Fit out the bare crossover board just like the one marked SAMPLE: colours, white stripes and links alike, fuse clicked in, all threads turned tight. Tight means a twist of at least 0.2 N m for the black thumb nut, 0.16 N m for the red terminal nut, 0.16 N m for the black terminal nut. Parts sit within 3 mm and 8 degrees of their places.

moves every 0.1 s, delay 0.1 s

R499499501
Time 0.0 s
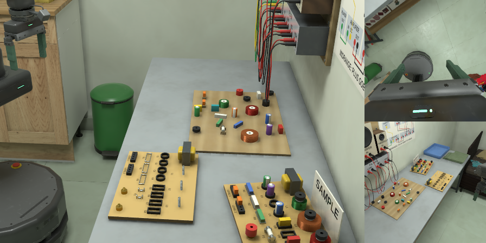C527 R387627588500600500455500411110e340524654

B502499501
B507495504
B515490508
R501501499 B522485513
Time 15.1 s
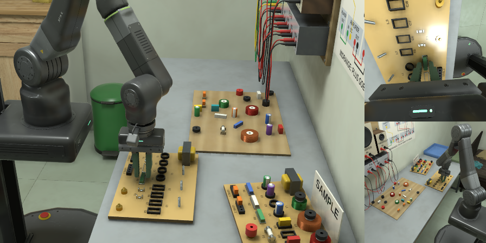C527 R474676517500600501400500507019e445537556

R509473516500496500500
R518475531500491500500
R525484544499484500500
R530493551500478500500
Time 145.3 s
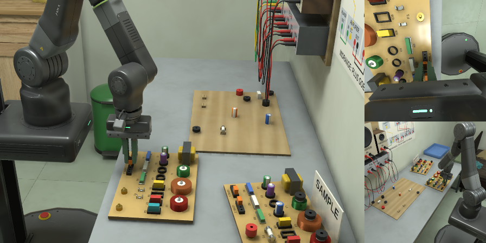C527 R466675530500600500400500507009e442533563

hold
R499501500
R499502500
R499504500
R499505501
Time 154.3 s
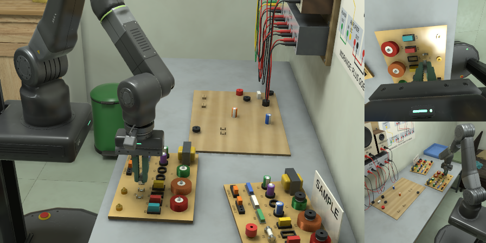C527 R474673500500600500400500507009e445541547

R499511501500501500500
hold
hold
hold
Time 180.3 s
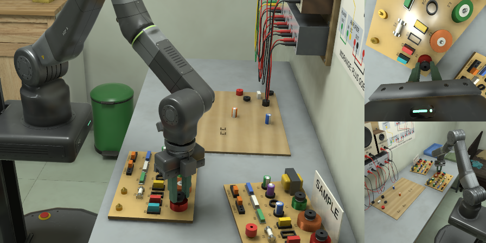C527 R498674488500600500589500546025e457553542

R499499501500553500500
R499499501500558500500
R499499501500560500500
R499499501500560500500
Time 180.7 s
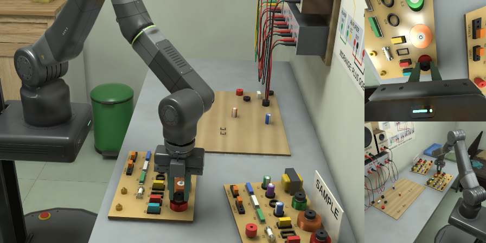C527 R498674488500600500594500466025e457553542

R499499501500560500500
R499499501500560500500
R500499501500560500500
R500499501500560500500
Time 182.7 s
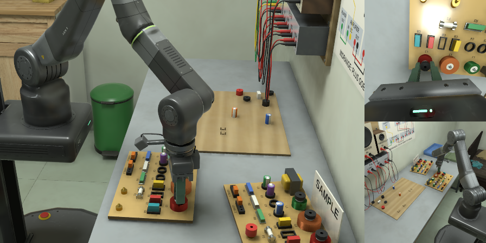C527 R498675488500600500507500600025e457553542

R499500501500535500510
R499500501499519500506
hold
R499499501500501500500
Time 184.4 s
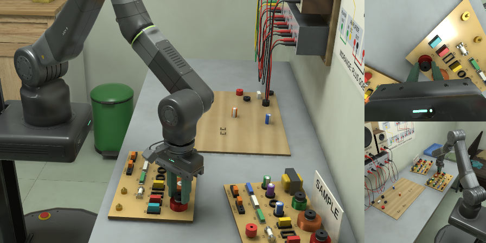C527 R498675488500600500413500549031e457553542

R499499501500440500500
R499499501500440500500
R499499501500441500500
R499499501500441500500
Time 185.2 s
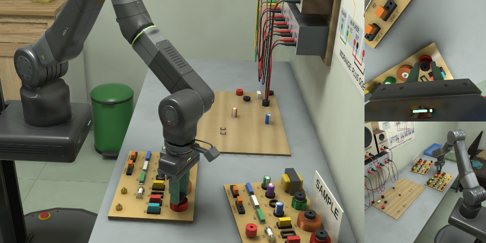C527 R498675488500600500469500405031e457553542

R499499501500440499500
R499499500500440499500
R499499500500440500500
R499499501500440500500
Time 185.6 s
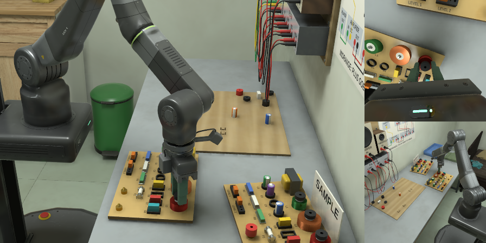C527 R498675488500600501564501423031e457553541

R499499501500441500500
R499499501499441500500
R500499501499440500500
R500499501500440500500
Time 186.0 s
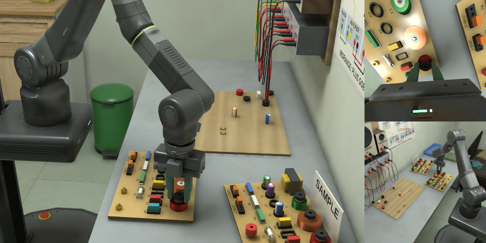C527 R498675488499600500600501500031e457553542

R499499501500442500500
R499499501500453499500
R499499501500466499490
R499499500500481500500
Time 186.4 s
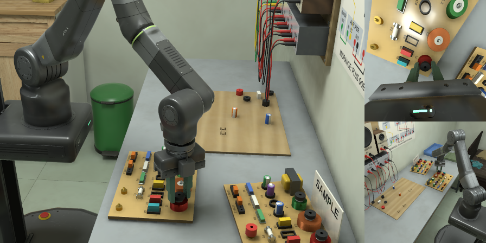C527 R498675488500600500583500556031e457553542

hold
hold
hold
hold
R499499501500502500500
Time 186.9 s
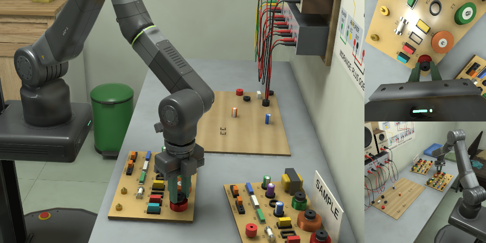C527 R498675488500600500580500561025e457553542

R499499501500512500500
R499499501500526500500
R499499501500541500500
R499499501500553500500
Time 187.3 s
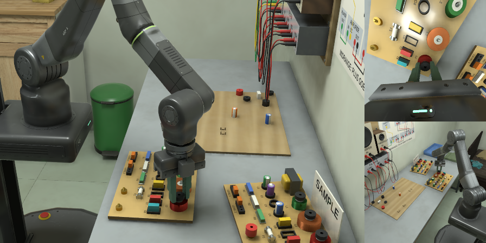C527 R498675488500600500598500519025e457553542

R499499501500559500500
R499499501500560500500
R499499501500560500500
R499499501500560500500
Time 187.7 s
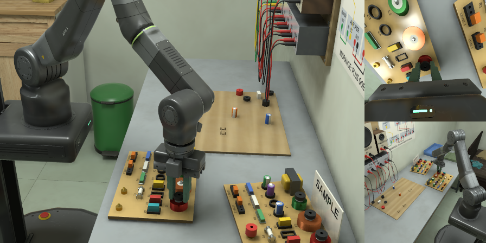C527 R498675488500600500576500436025e457553542

R499500501500560500500
R500500501500560500500
R500500501500560500500
R500500501500559500500
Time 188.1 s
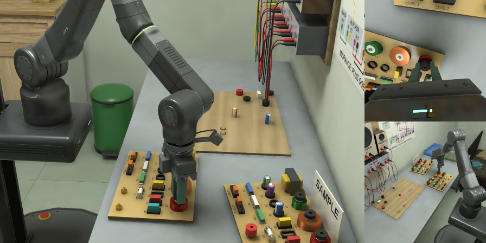C527 R498675488500600500498500400025e457553542

R500500501500559500500
R500500501500560500500
R500500500500560500500
R500500500500560500500
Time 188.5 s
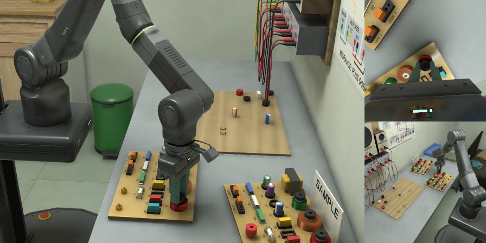C527 R498675488500600500422500438025e457553542

R499500500500560500500
R499500500500560500500
R499500500500560500500
R499500500500560500500
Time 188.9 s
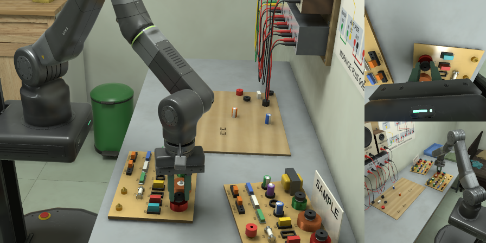C527 R498675488500600500401500511025e457553542

R499500500500560500500
R499500500500560500500
R499500500499560500500
R499500500499560500500
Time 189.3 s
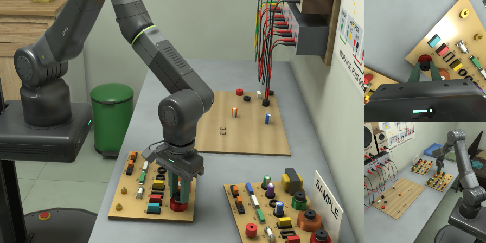C527 R498675488500600500446500584025e457553542

R499500500500560500500
R499500500500558500500
R499500501500547500500
R499500501500534500510
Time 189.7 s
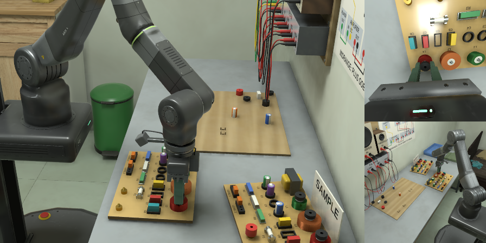C527 R498675488500600500529500596025e457553542

R499500501500519500506
hold
hold
hold
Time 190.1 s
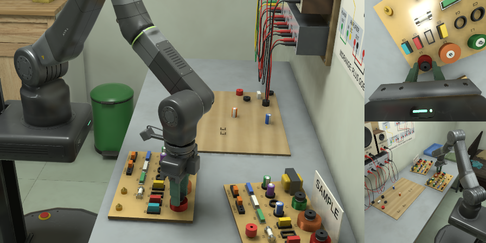C527 R498675488500600500540500592031e457553541

hold
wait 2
R499499501500488500500
R499499500500473500500
R499499500500458500500
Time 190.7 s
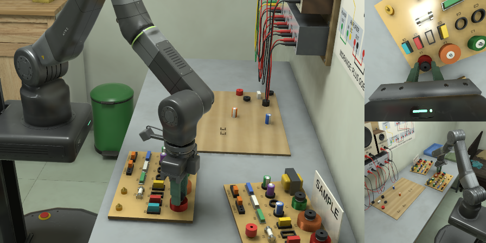C527 R498675488500600500528500596031e457553541

R499499501500447500500
R499499501500442500500
R500499501500440500500
R500499501500440500500
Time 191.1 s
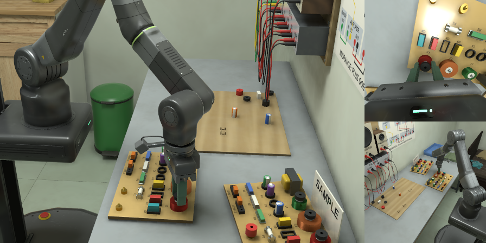C527 R498675488500600500452500588031e457553541

R499499501500440499500
R499498501500440499500
R499498501500440500500
R500499501500440500500
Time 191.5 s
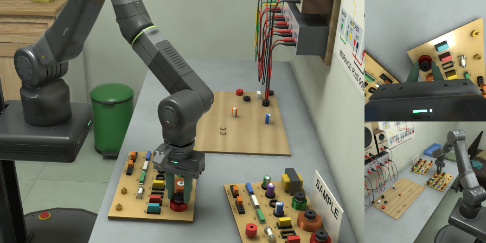C527 R498675488500600500402500518031e457553542

R499500501500440500500
R499499501500441500500
R499499501500441500500
R500499501500440500500
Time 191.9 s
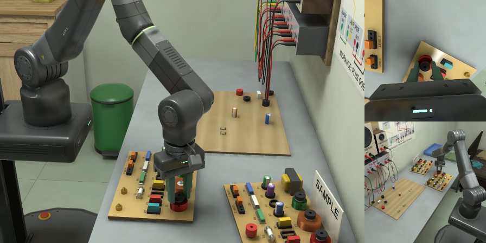C527 R498675488500600500424500435031e457553542

R499499501500440500500
R499499501500440500500
R499499500500440500500
R499499500500440499500
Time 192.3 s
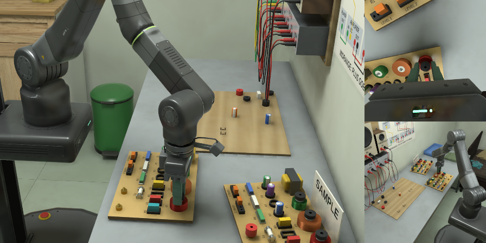C527 R498675488500600500513501401031e457553541

R499499501500440499500
R499498501500440500500
R500498501499440500500
R500499501500441500500
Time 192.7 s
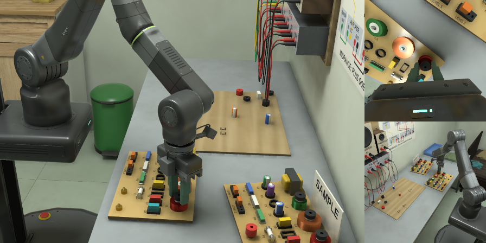C527 R498675488500600501579501439031e457553542

R499499501500441500500
R499499501500440499500
R499499501500442499500
R499499501500453500500
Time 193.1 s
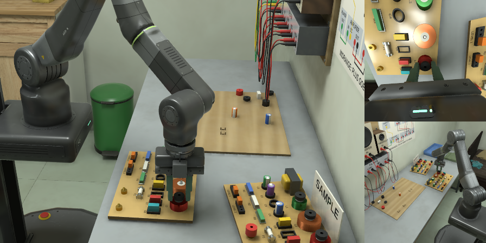C527 R498675488500600500595500532031e457553542

R499499501500466500487
R500499501500481500500
hold
hold
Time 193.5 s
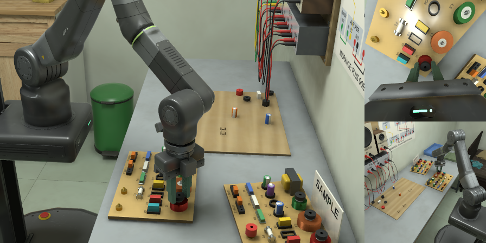C527 R498675488499600500579500561031e457553542

hold
hold
R499499501500502499500
R499499501500512499500
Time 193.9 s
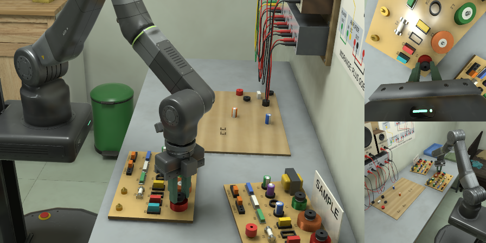C527 R498675488500600500580500560024e457553542

R499499501500524500500
R499499501500539500500
R499499501500551500500
R499499501500557500500
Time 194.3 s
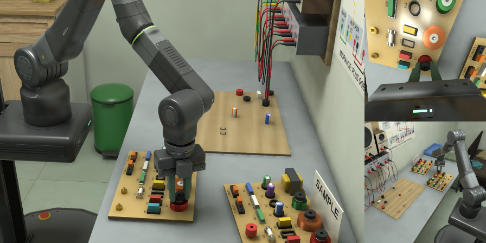C527 R498675488500600500599500510024e457553542

R499499501500558500500
R499499501500557500500
R499499501500557500500
R499499501500557500500
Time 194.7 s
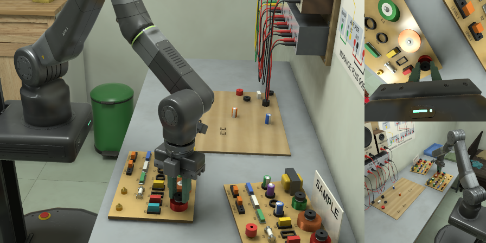C527 R498675488500600500573500432024e457553542

R499499501500558500500
R499499501500558500500
R499499501500557500500
R499499501500557500500
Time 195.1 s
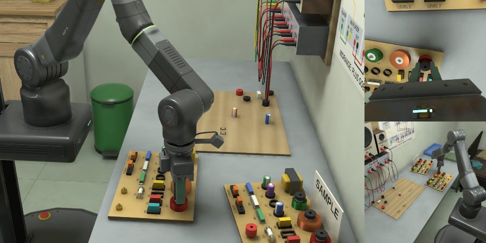C527 R498675488500600500487500401024e457553542

R499499501500558500500
R499500501500558500500
R499500500501557500500
R499500500501557500500
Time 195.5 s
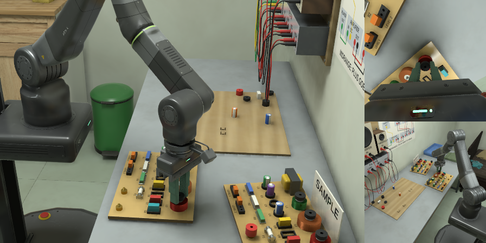C527 R498675488500600500423500436024e457553542

R499500500500558500500
R499500500500558500500
R499500501500558500504
R499500501499559500500
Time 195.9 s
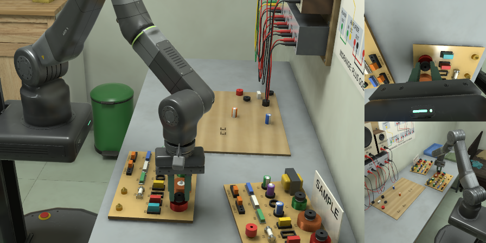C527 R498675488500600500403500526026e457553541

R499500501499557500500
R499499501500547500500
R499499501500534500510
R499499501500519500508
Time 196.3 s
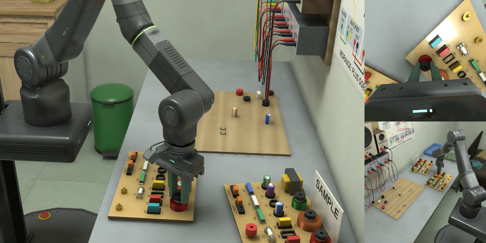C527 R498675488500600500433500574035e457553542

hold
hold
hold
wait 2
R500492501
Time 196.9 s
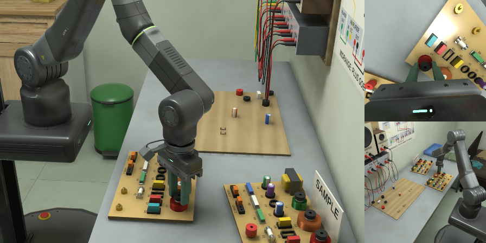C527 R498675488500600500437500578034e457553542

R500484502500500500506
R502478508
R505478518499498500500
R511483534499488501500
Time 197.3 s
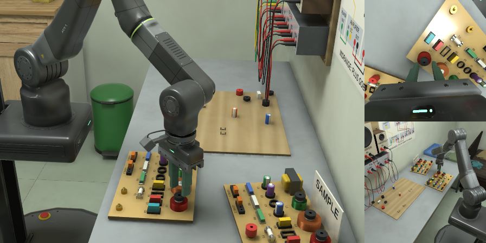C527 R500666493500600499435500576040e455548546

R517489549498477502500
R520495558497470502500
R521498561497469502500
R521499561497469501500
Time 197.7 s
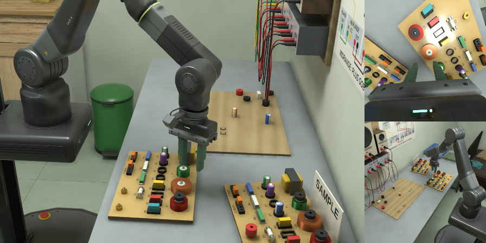C527 R508665514498600495411500546040e457543561

R522499562497469501500
R522499562497468501500
R522499562497468500500
R523499561497469499500
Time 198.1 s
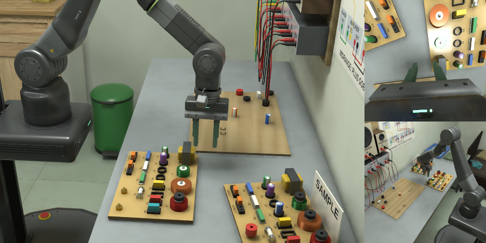C527 R518665541500599489400500501040e459541576

R522499562496469499500
R523499562496469499500
R523499562497468499500
R524500561498468498500
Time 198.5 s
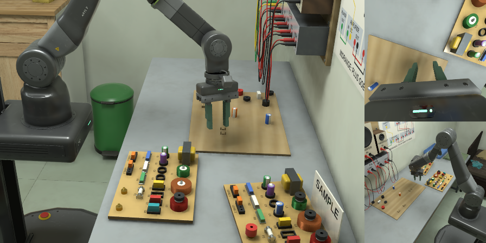C527 R529664567507599485411500455040e461541591

R523500562498469498500
R523499562498469497500
R524499562498469497500
R524499562499469496500
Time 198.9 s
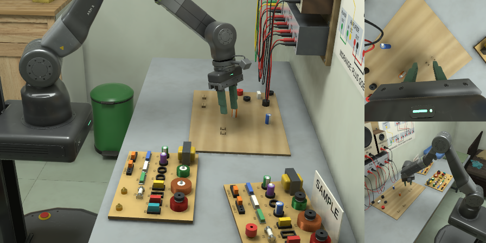C527 R539664594517598487441499420040e462543604

R524499563499468496500
R523499563499468496500
R523499563500469496500
R522501562500470496500
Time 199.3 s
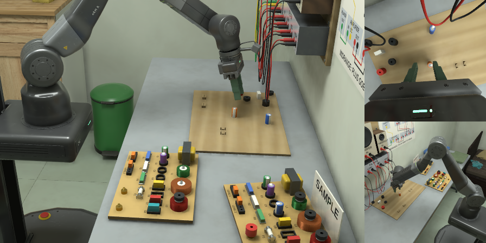C527 R550664621527596495484500401040e464548616

R521503559500471496500
R517511547501479498500
R512519533501488499500
R506522517
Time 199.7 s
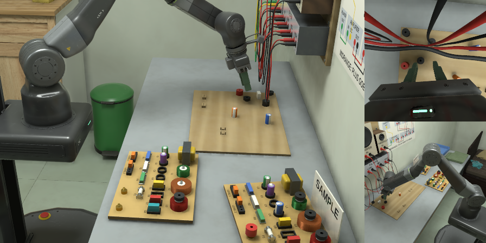C527 R557669642530595504515499401040e469556624

R501518505501499499500
R499510499
R499503498
hold
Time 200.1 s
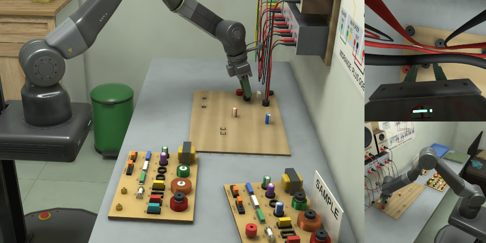C527 R558675644530595505516500401040e471559626

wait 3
R500499498
R500499497
R499499498
hold
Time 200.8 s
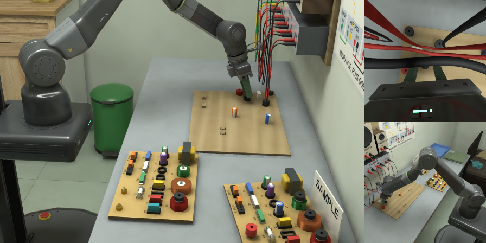C527 R558675643530595505516500401040e471559626

hold
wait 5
R499504500500499500500
R499510500500498500500
R499512500
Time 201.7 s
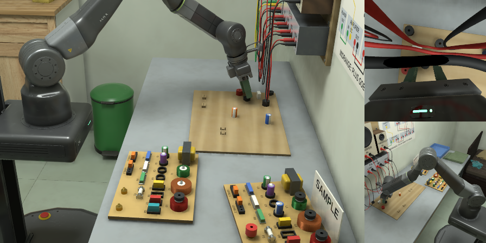C527 R558677643530595505518500402040e472560626

R499510499
R499506499
hold
hold
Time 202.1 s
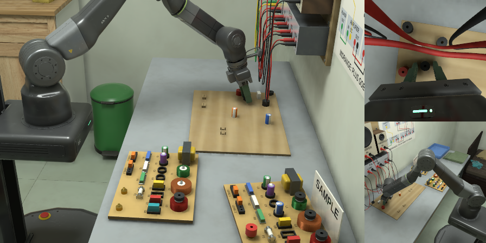C527 R558680643530595506518500402040e473562627

R499499499500500500479
hold
hold
hold
hold
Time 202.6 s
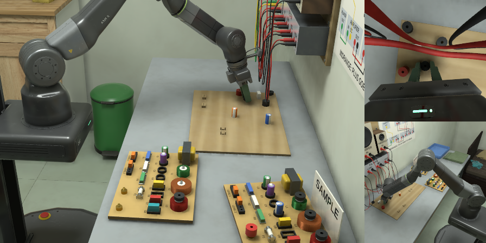C527 R558680643530595505518500402024e473562627

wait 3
R499491500
R498482500
R494474500
R489470497
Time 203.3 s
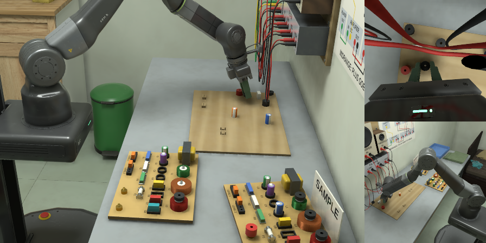C527 R557674644530595506518500402024e470558626

R482469484500498500500
R477473468500495500500
R476483452500491500500
R476493443500488500500
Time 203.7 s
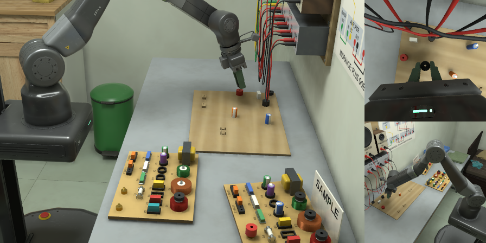C527 R549663632530595508525500403024e462546617

R476498438500486501500
R476499438500486501500
R476499438500486500500
R475500438500486500500
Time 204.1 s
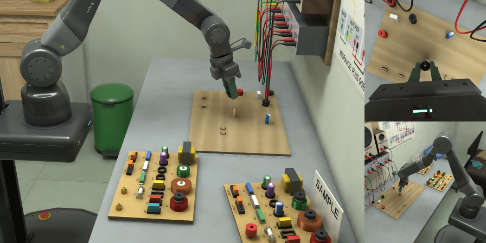C527 R537663602528595515547501412024e458540602

R475499437499485500500
R476499437499485500500
R476499438500486500500
R476500438500486501500
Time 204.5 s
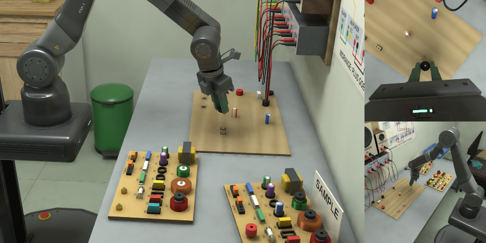C527 R528663578524595520563500422024e455537586

R476500438499485501500
R476500438499485500500
R476499438499486500500
R475499438500486500500
